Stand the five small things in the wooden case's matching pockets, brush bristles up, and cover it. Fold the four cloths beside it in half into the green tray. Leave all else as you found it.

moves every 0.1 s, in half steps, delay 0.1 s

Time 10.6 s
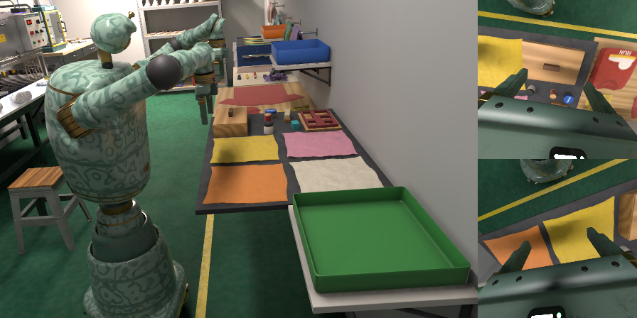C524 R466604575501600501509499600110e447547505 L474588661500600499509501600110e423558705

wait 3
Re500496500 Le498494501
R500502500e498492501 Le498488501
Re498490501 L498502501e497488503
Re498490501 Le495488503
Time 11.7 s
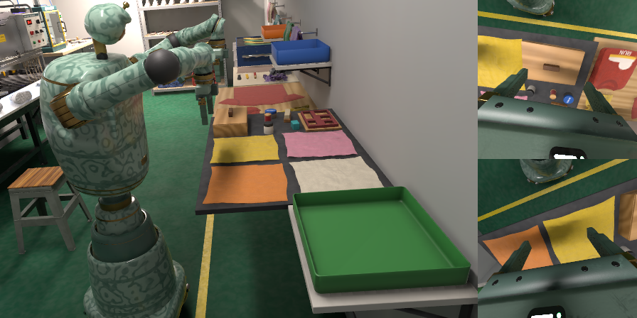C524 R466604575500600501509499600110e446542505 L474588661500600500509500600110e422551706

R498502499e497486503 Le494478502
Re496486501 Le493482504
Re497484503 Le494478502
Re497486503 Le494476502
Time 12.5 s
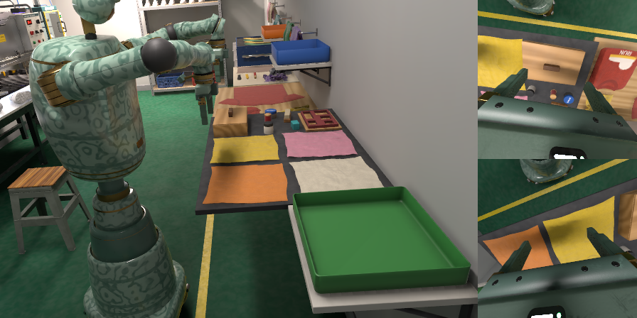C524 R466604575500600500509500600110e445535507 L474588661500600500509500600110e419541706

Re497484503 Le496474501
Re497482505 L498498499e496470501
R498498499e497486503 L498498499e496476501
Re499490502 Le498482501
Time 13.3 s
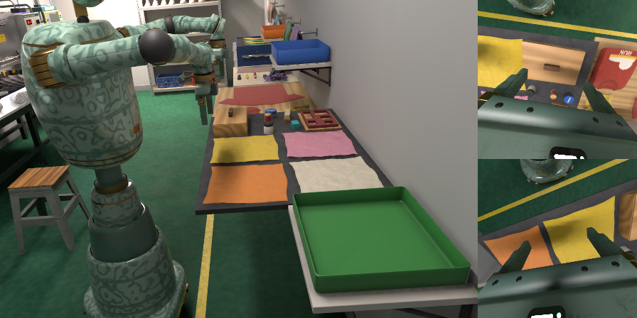C524 R466604575500600501509499600110e444530508 L474588661500600500509500600110e419533706

hold
hold
hold
hold
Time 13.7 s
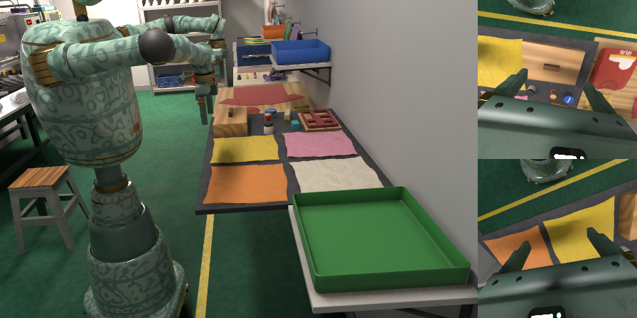C524 R466604575500600501509499600110e444531508 L474588661500600500509500600110e419533706

hold
B502500500
B505500499
B508500498
B510500498
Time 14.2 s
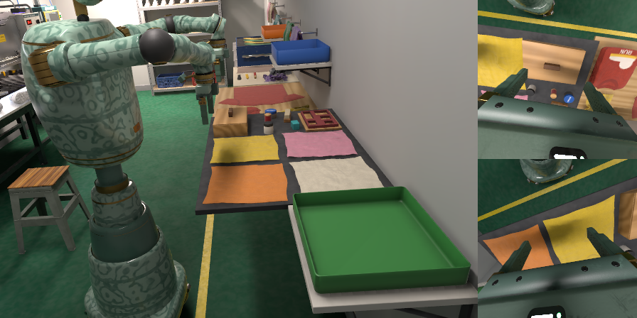C524 R468604575501600501510499600110e446530508 L476588660500600500509500600110e421533706

B512500498
B514500498
B517500497
B519500497
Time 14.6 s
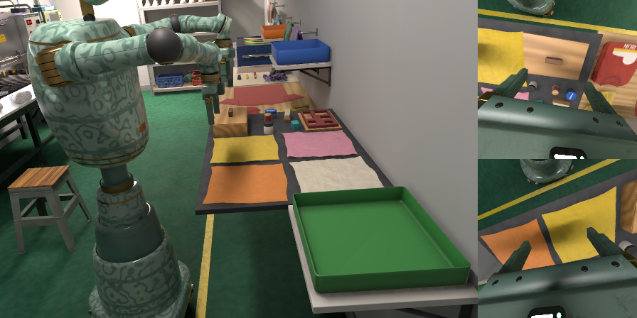C524 R474604573501600501510499599110e452530506 L483588659500600500510500599110e428533705

B520500496
B522500496
B523500496
B525500496
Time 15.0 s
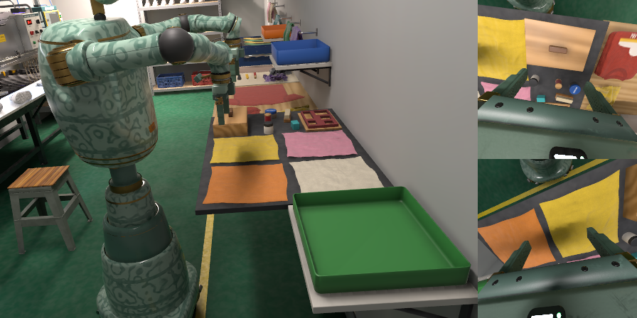C524 R483604571501600501511499599110e460530504 L493588656500600500511500599110e439533703

B526500495
B527500495
B527500495
B528499495
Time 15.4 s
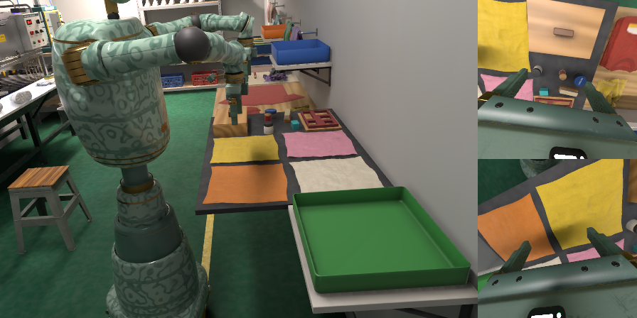C524 R495604568500600501513499599110e471530502 L507588653500600500513500599110e453533701

B528499495
B528500495
B528500495
B527500495
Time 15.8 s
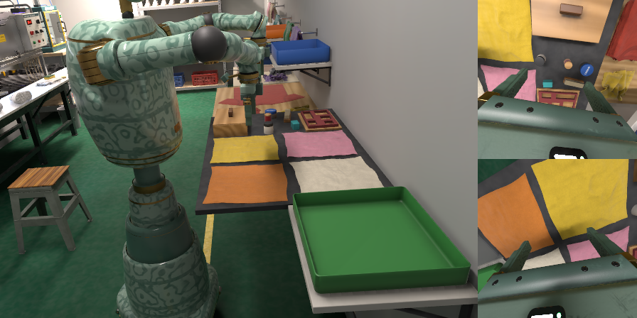C524 R508604564500600501515499599110e482530499 L520588649500600500514500599110e467533698

B527500495
B526500496
B525500496
B523500496
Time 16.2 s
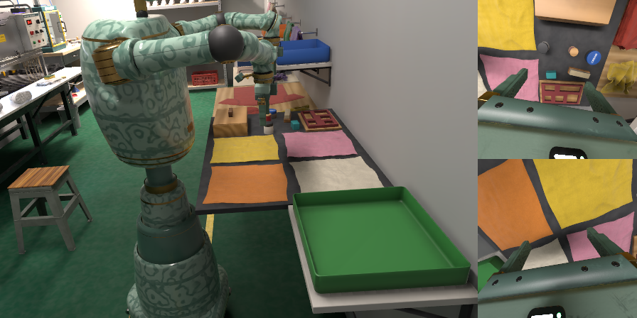C524 R519604561500600501516499599110e493530496 L533588646500600500516500599110e480533695

B522500496
B520500496
B518500497
B516500497
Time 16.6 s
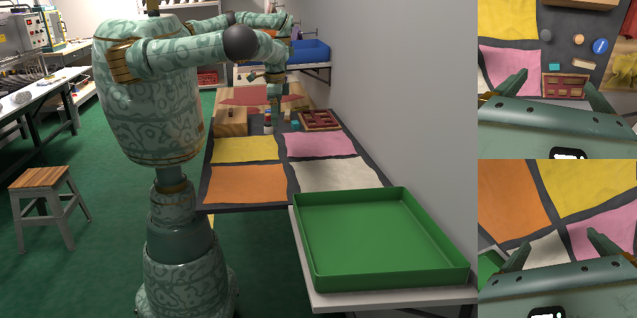C524 R528604558500600501517499599110e501530493 L543588643500600500517500599110e491533693

B514500497
B512500498
B510500499
B508500499
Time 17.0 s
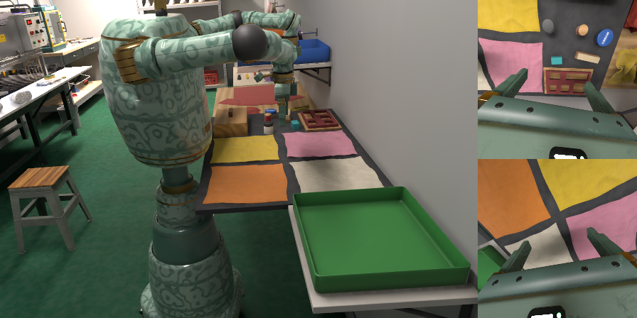C524 R533604557500600501518499598110e506530492 L548588641500600500517500598110e497533691

B505500499
hold
hold
L497502503500494500500
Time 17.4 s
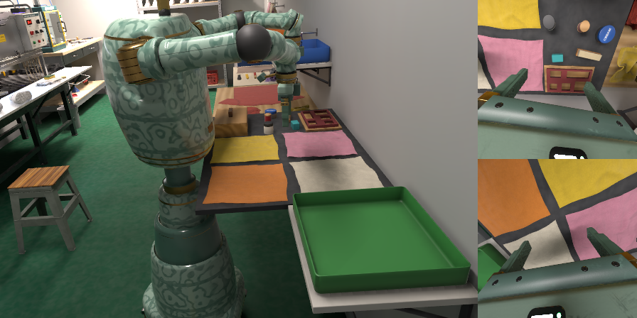C524 R534604556500600501518499598110e507530492 L550588641500600500518500598110e498533691

L498510509500488500494
L500520515500480500500
L499524521500472500494
L498526523500466500500
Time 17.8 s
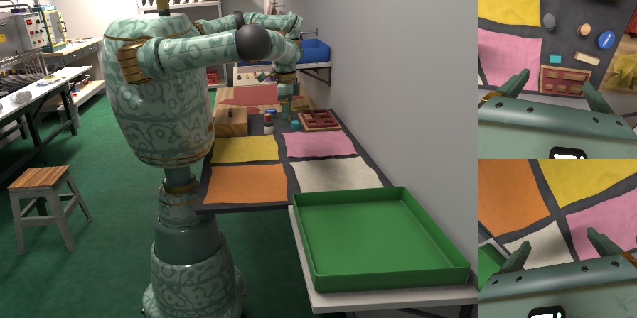C524 R534604556500600501518499598110e507530492 L550592644500600500503500600098e497535692

L498530525500464500495
L498532525500466500500
L500530525499466498495
L498530525499464498500
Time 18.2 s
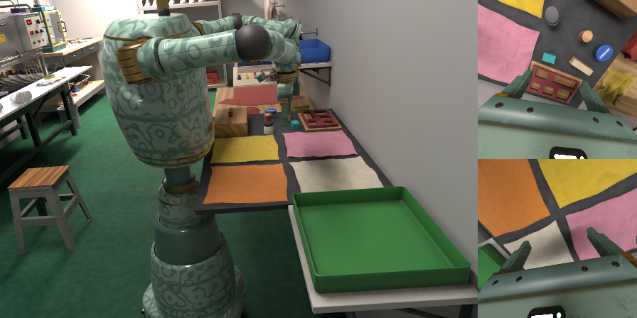C524 R534604556501600501518499598110e507530492 L550599650500600500475500597088e494537694

L498530525500464500495
L498530525502466499500
L498530525502466499494
L498530525500464500500
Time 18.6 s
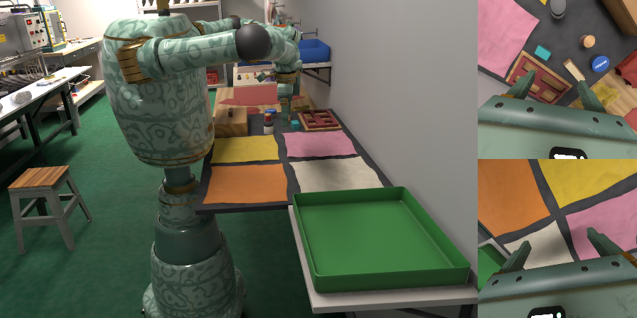C524 R534604556501600501518499598110e507530492 L549606655500600500450500587077e491539696

L498530525500464500495
L498530523500466500500
L498530525500466500495
L498530525500464500500
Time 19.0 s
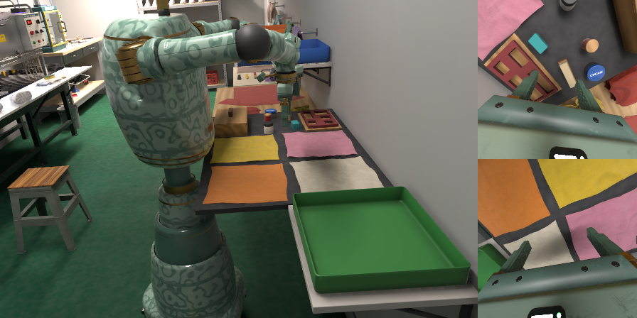C524 R534604556501600501518499598110e507530492 L549613661499600500428500570067e490541697

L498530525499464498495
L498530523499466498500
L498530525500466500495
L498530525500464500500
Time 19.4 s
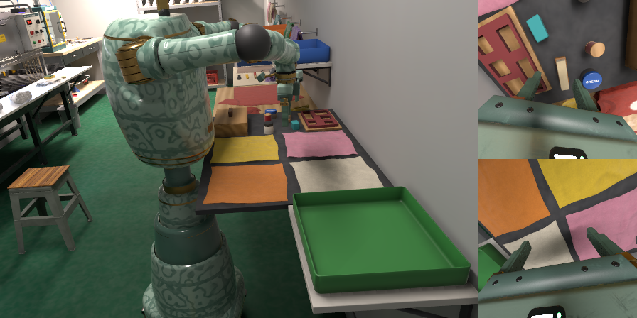C524 R534604557501600501518499598110e507530492 L549620667500600500412500547057e488542697

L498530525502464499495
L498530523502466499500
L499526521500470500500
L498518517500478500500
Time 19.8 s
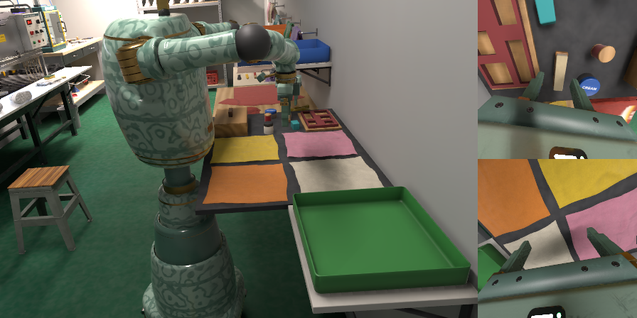C524 R534604557501600501518499598110e507530492 L549627672499600500403499523052e488544698

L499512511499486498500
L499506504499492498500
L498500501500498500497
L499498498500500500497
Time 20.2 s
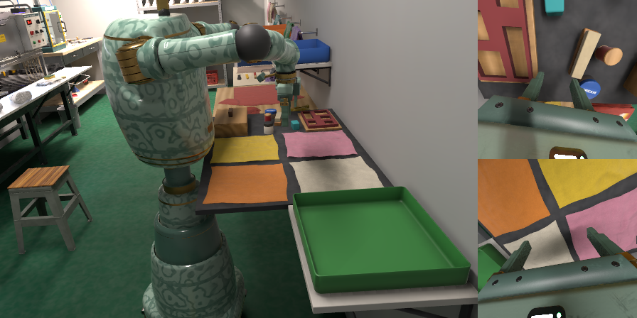C524 R534604557501600501518499598110e507530492 L548629674500600500401500516049e488544698

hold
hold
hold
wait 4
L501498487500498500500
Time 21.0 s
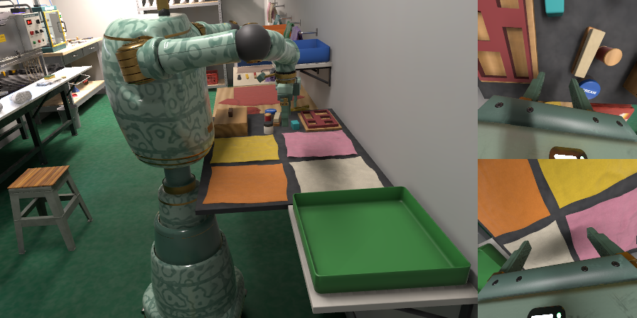C524 R534604557501600501518499598110e507530492 L549628673500600500401500516049e488544698

L501500471500494500500
L504504451500490500500e526496487
L505506434500484500500e539498477
L509506423500482500500e541498475
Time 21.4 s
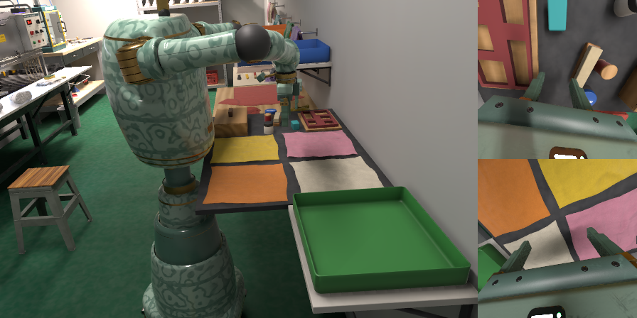C524 R534604557500600500518499598110e507530492 L550629663500600500400500508049e493544695

L508508419500482500500
L506508422500482500500
L506506428500484500500
L504504445500488500500
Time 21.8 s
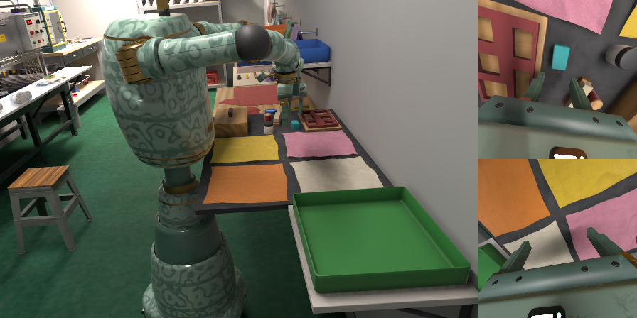C524 R534604556500600500518499598110e507530492 L552631646500600500400500494049e503544688

L503502466500492500500
L500500485
hold
hold
